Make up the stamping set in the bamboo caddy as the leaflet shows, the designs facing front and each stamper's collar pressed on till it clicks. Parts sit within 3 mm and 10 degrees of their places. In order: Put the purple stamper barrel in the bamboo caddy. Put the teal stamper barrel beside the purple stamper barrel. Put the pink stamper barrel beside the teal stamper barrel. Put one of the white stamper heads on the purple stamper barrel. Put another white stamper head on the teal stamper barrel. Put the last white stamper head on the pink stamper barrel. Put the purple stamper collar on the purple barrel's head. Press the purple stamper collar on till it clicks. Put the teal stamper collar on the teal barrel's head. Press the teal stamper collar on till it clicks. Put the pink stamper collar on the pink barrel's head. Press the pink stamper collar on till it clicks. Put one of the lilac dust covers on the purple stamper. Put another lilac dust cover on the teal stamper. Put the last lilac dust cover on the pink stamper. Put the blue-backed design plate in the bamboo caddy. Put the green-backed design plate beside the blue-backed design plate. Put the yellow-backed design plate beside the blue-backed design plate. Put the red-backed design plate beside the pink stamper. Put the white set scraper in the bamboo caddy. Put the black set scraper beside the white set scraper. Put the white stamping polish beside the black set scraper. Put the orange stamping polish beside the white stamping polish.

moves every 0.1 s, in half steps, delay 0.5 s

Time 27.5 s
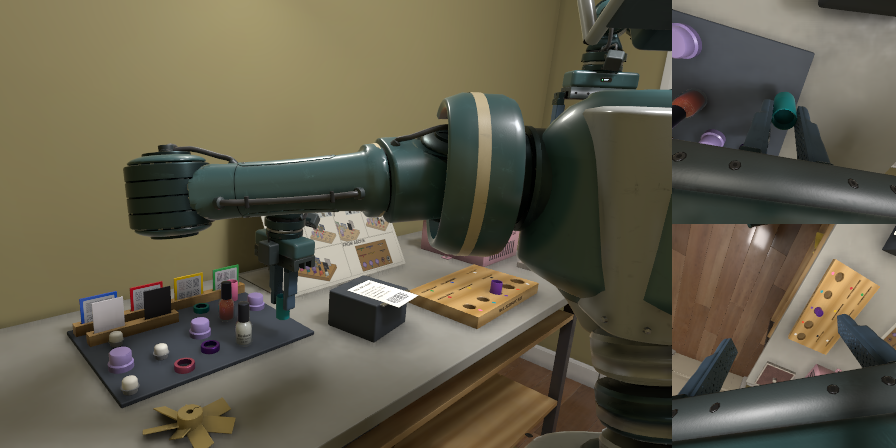C514 R616512465500600500400500509110e678468424 L484584444500600500571500430024e456523375

L613490546e541450617
L621498550
L622498551
L625504548
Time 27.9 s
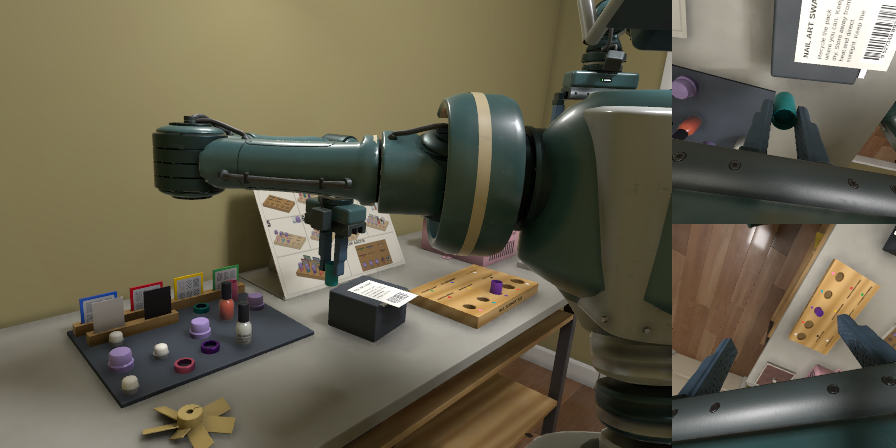C514 R616512465500600500400500509110e678468424 L507571453499600500571501430024e457514397

L622512548
L621526550
L616538548e605504581
L616542548e611512571
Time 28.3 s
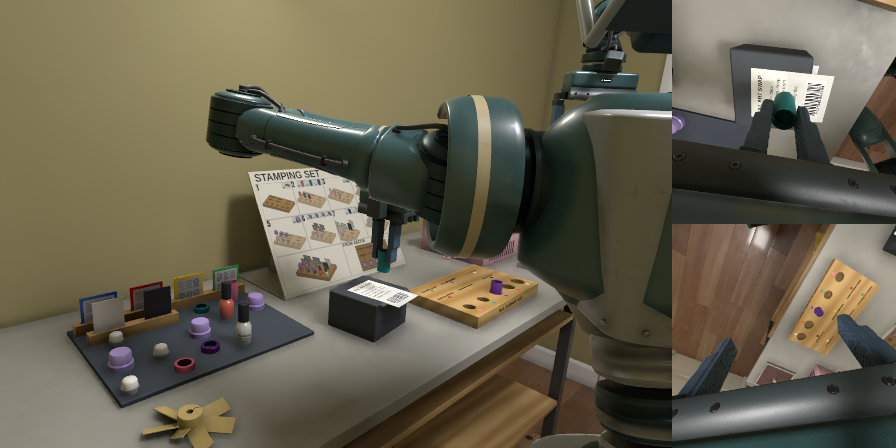C514 R616512465500600500400500509110e678468424 L533569464499600500571501430024e470504424

L612542547e608520557
L598540542e593526541
L576538536501502499500e576526527
L545540522
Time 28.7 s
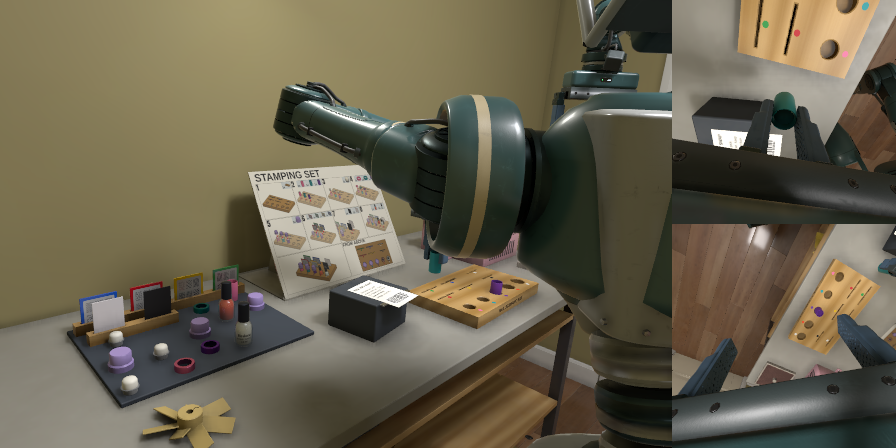C514 R616512465500600500400500509110e678468424 L559574474499600499571500430024e492503445

L520540513501500499500
L504524507
hold
hold
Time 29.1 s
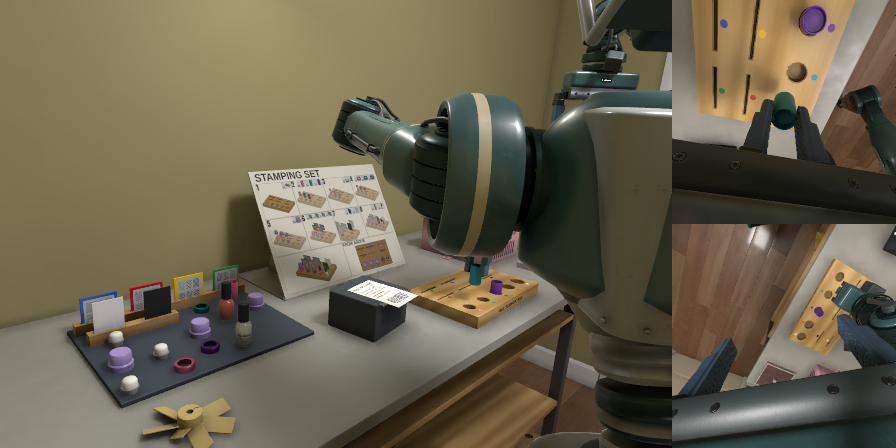C514 R616512465500600500400500509110e678468424 L581583483499600500571500430024e514508456

hold
hold
hold
L500502500
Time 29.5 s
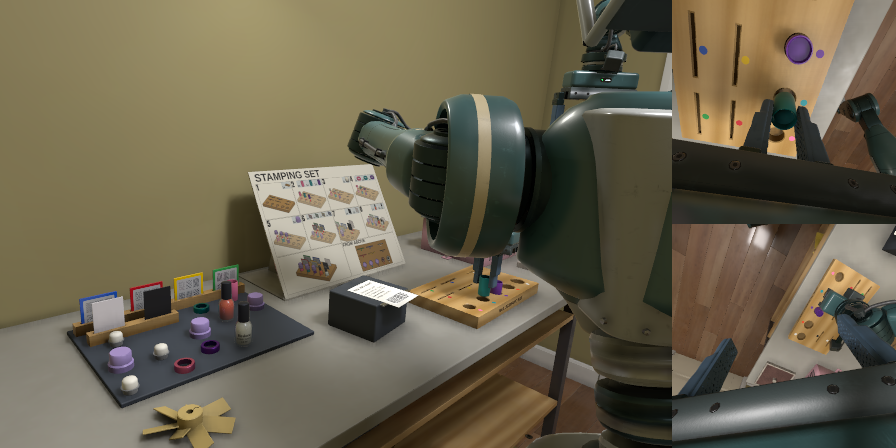C514 R616512465500600500400500509110e678468424 L584589484500600500571500430024e518511457

L500504500
L500508500
L500510500
L500512500
L500512500
L500510500
L500510500
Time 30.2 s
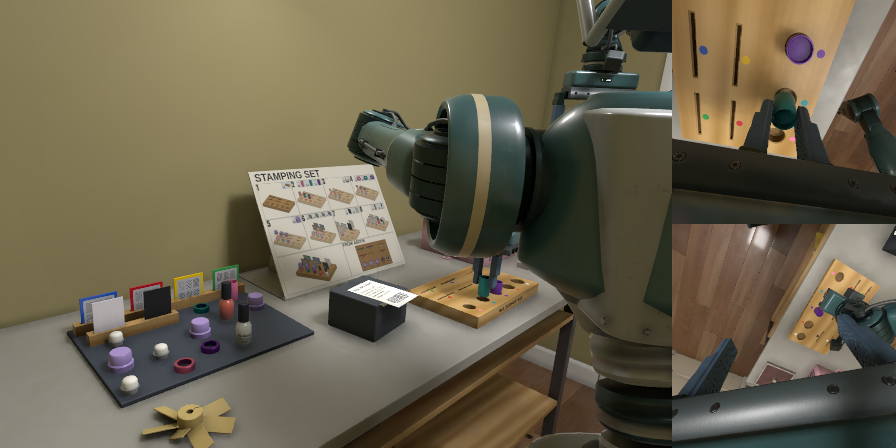C514 R616512465500600500400500509110e678468424 L584589484500600500571500430024e518511457

L500514500
L499520501
L499516501
L499508501
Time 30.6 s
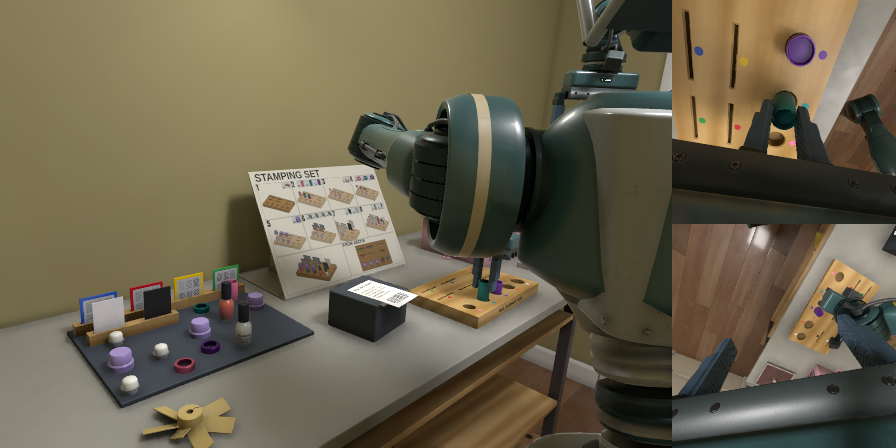C514 R616512465500600500400500509110e678468424 L584591484500600500571500430024e518512457

L499504501
hold
hold
L500500500
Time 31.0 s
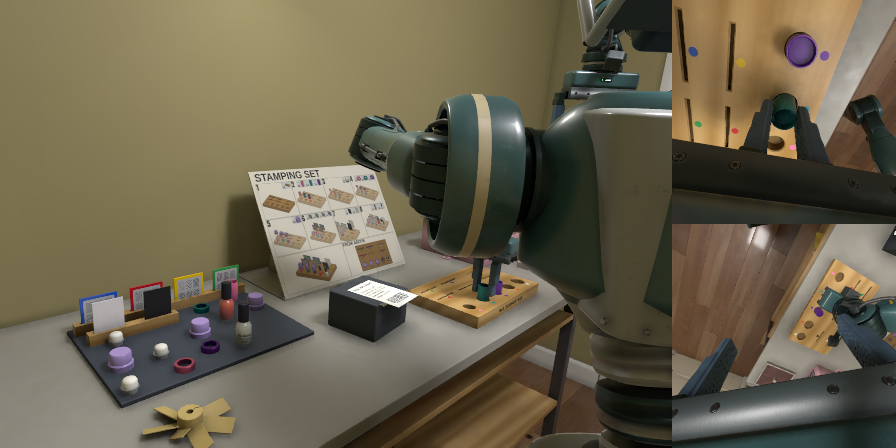C514 R616512465500600500400500509110e678468424 L584594484500600500571500430024e518514457

hold
hold
hold
L500500500500500500510
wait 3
L500498500
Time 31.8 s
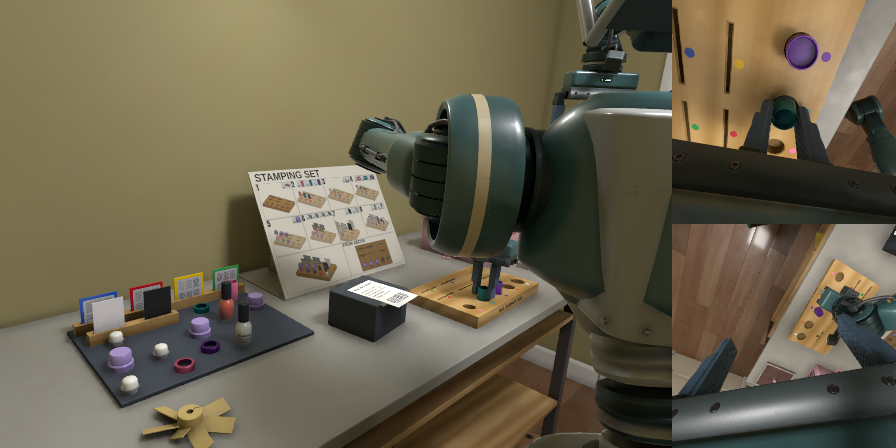C514 R616512465500600500400500509110e678468424 L584595484500600500571500430024e518514457

L497480500
L496458499
L483452495
L464458486500498500507
L434466477500494500500
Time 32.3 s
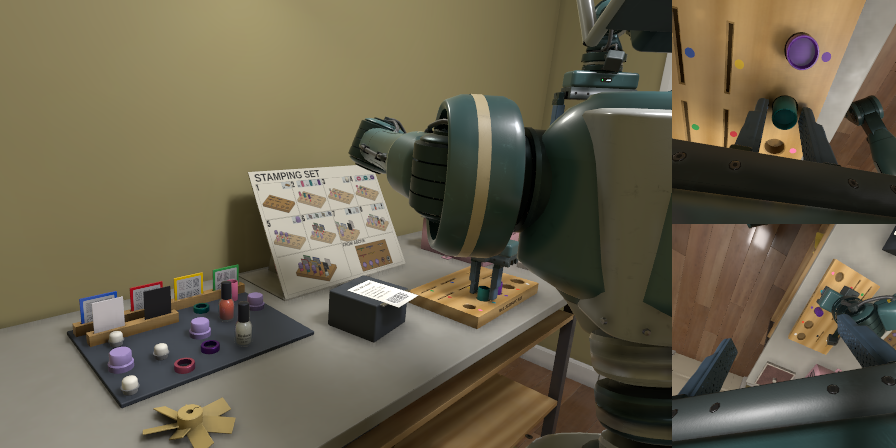C514 R616512465500600500400500509110e678468424 L584595484500600500571500430034e518514457

L407472468500488500500
L388474461500478500500
L383474459499474501500
L376474460499468501500e391488423
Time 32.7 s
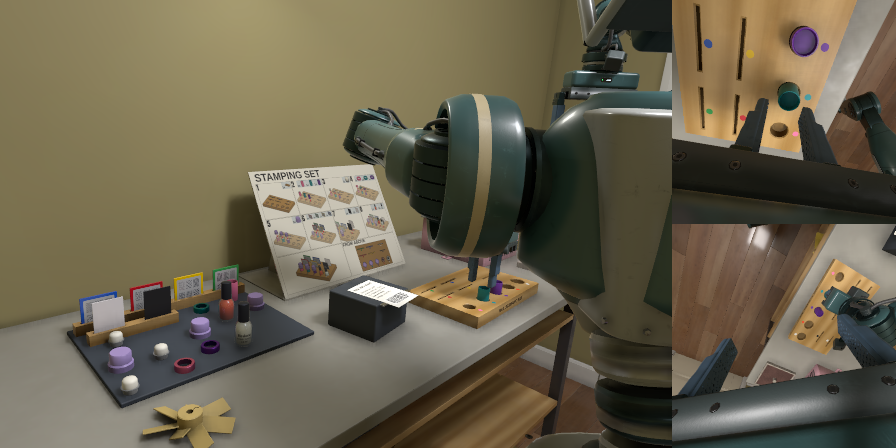C514 R616512465500600500400500509110e678468424 L581587483500600500571500430034e515510456

L376478463499464501500e399492414
L377484465497462500500e409502407
L372490468497460500500
L372494471499458501500
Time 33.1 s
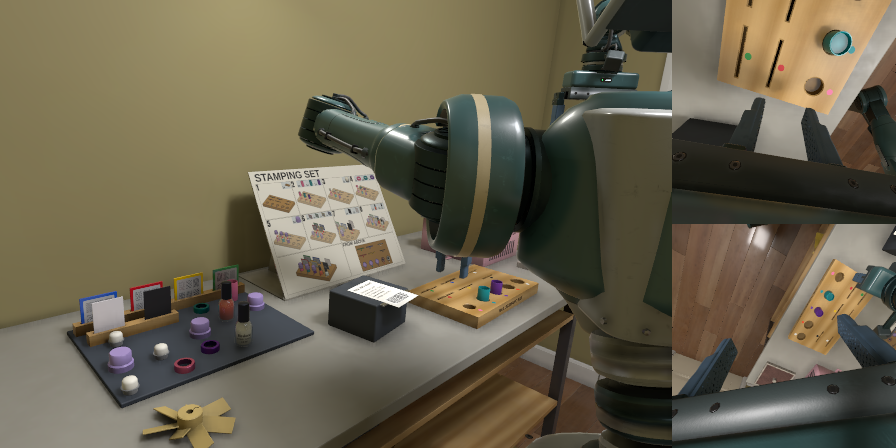C514 R616512465500600500400500509110e678468424 L557579475500600501581500441041e490505444

L369494473500456500500
L368494478500456500500
L369494485499458501500
L368494492499458501500
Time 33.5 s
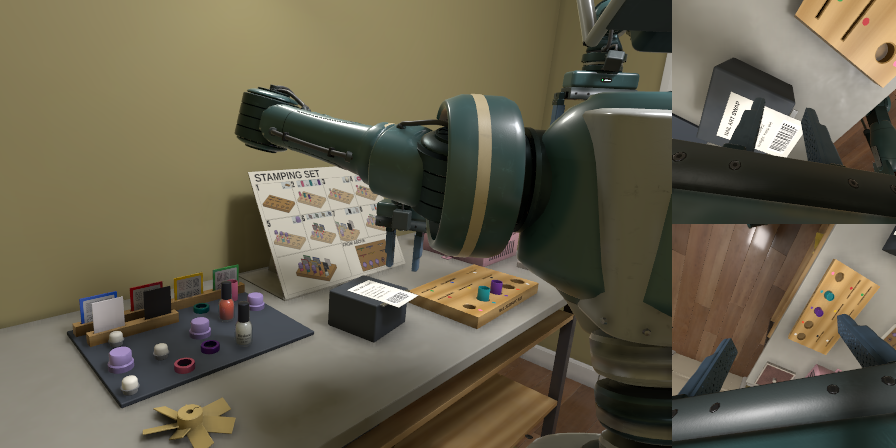C514 R616512465500600500400500509110e678468424 L529575467500600500594500467041e469506423

L368492498499460501500
L366492509499462501500
L369494520499464501500
L377494538500468503500
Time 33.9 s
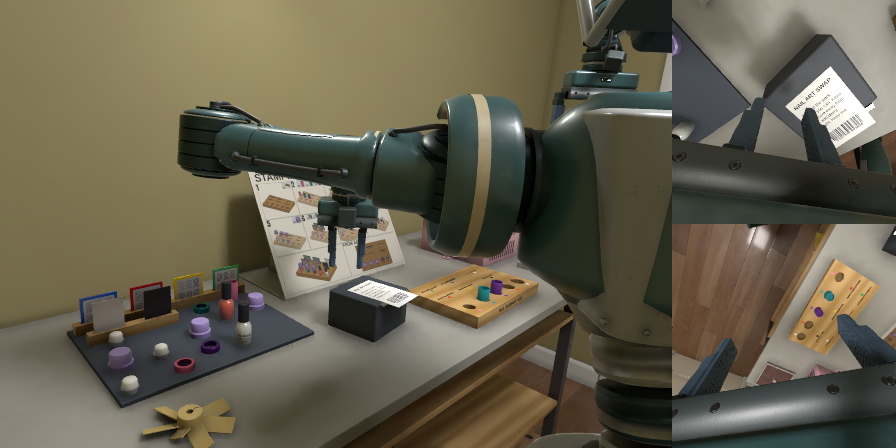C514 R616512465500600500400500509110e678468424 L501574462501600500600499499041e458514399

L385492556500474503500
L410496564500482500500
L434502562501490501500e516474565
L462518547500496503500
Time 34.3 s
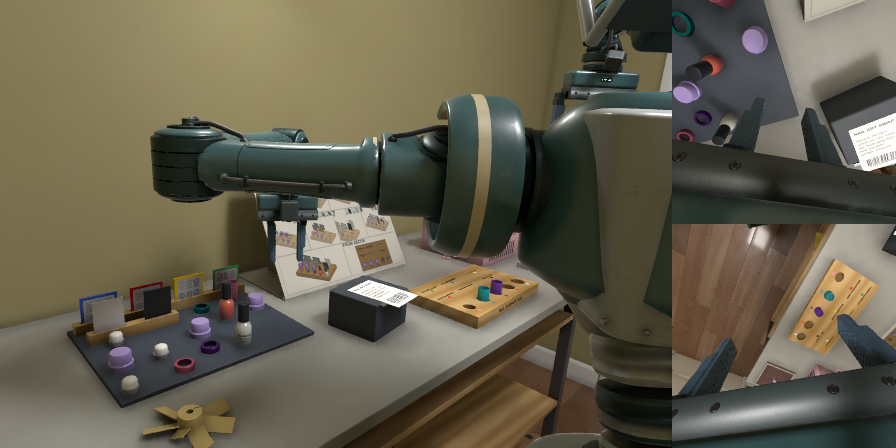C514 R616512465500600500400500509110e678468424 L472572463501600500596499528041e456517389

L480536530
L492550517
L499552507
L501534501
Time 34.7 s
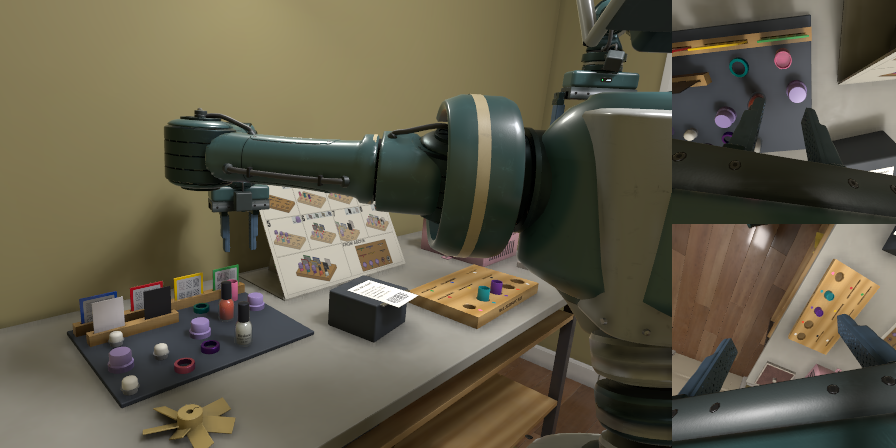C514 R616512465500600500400500509110e678468424 L453571474501600500591499542041e458515397

hold
hold
L500500500
L500504500
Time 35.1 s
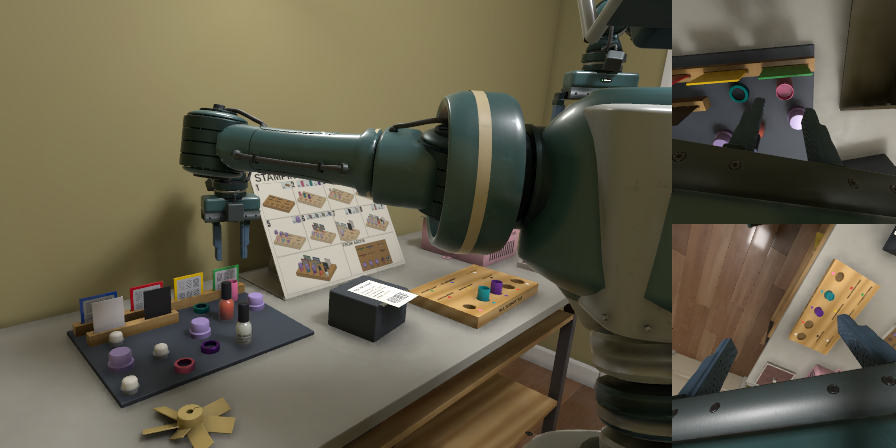C514 R616512465500600500400500509110e678468424 L449581479500600499590500543041e460513406

L499522501
L499544501
L499554501
L500552500
L500534500
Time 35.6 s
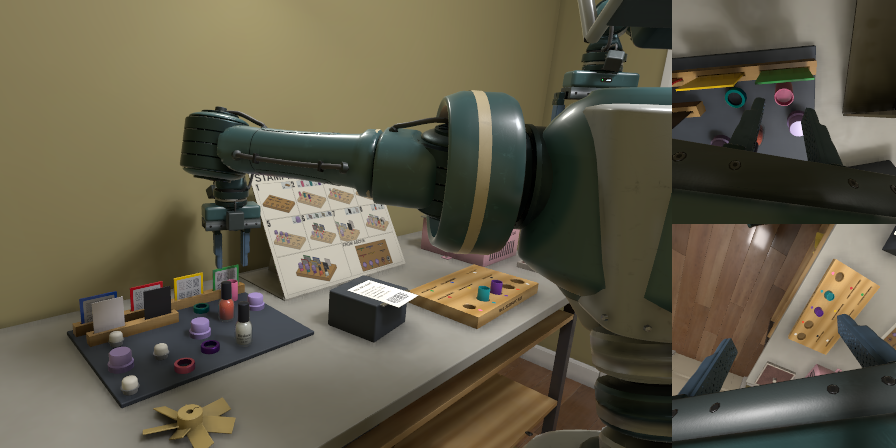C514 R616512465500600500400500509110e678468424 L449583479500600500590500543041e460514406

L500512500501500501480
L500502500
hold
hold
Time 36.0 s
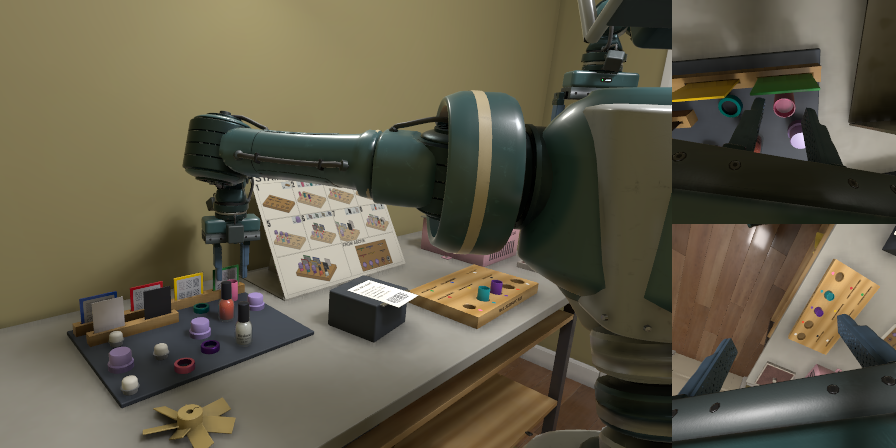C514 R616512465500600500400500509110e678467424 L449592479500600499590500543041e461516409

hold
hold
L500498500500500500496
L500476500
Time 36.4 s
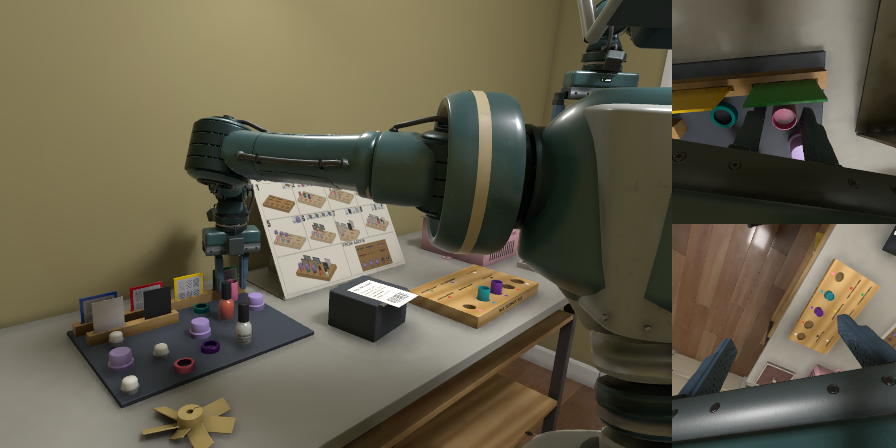C514 R616512465500600500400500509110e678467424 L449595479499600500590500543027e461516409

L500450500
L500422500
L500404497499500499500
L500414492
L502438483
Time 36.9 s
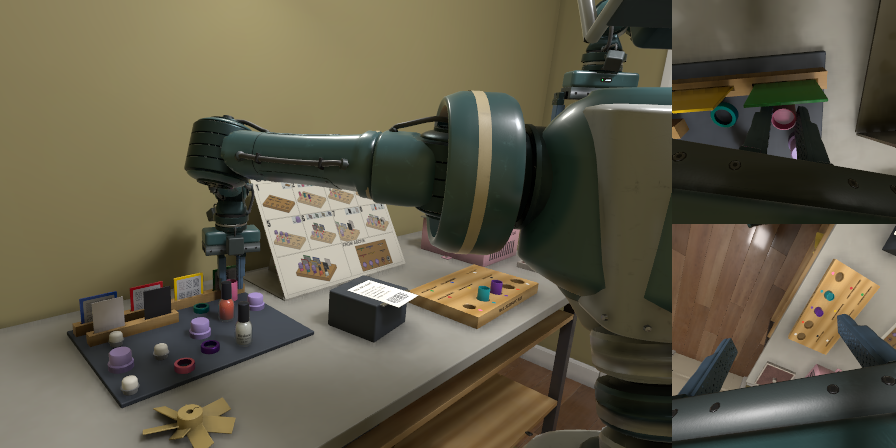C514 R616512465500600500400500509110e678468424 L449593479499600500590500543024e461516408

L514464467500502500500
L528484452500506500500
L561494450500514500500
L592498460500520500500
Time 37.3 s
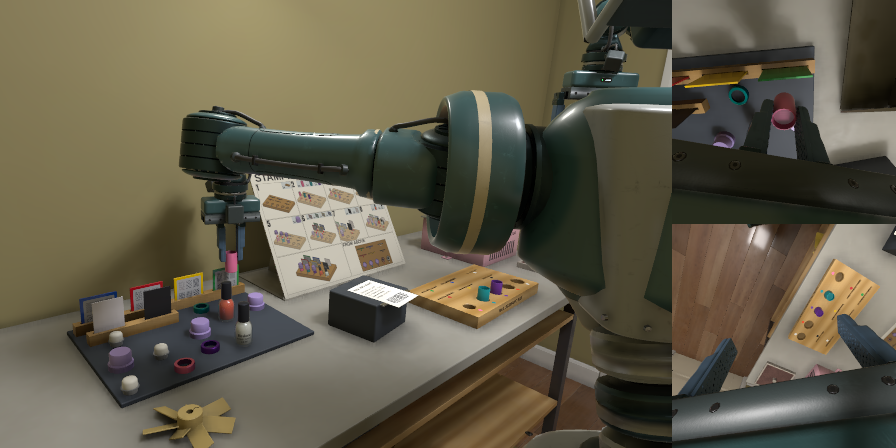C514 R616512465500600500400500509110e678468424 L449577479500600500590500543024e460514405

L615500473499528499500
L628500483499536499500
L630500493499540499500
L633500501499542499500
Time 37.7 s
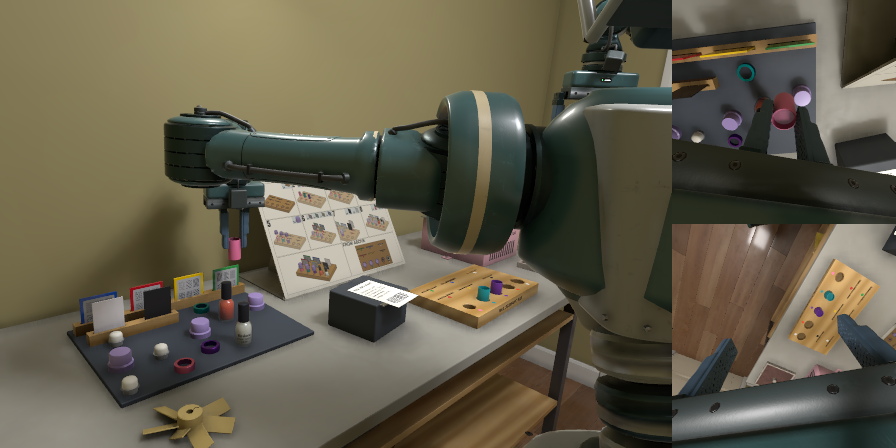C514 R616512465500600500400500509110e678468424 L456570470499600501593500537024e457515394

Re499500499 L635500505499546499500e516474562
L632500505500546500500e522466570
L631496510501546499500e534466584
L633500509499548499500e544462590
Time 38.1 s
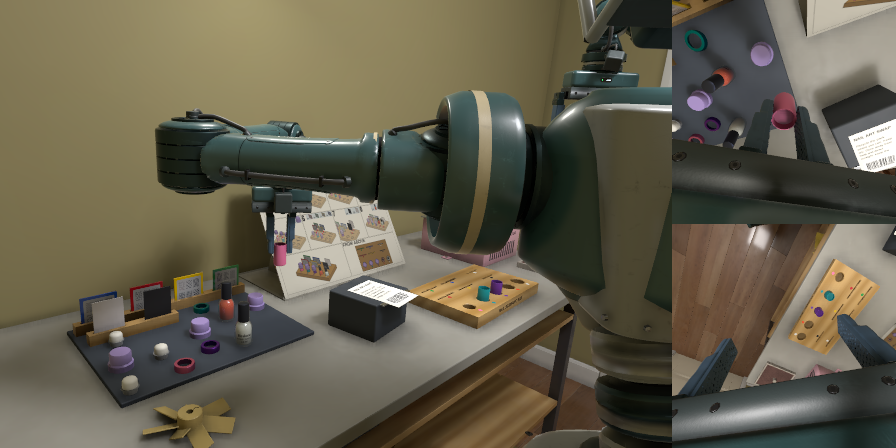C514 R616512465500600500400500509110e678468424 L483569465499600500599501513024e457515394

L635502511499548499500e557464597
L629502514500544500500e567472595
L624510514501538499500e572482589
L618520514501534499500e581488583
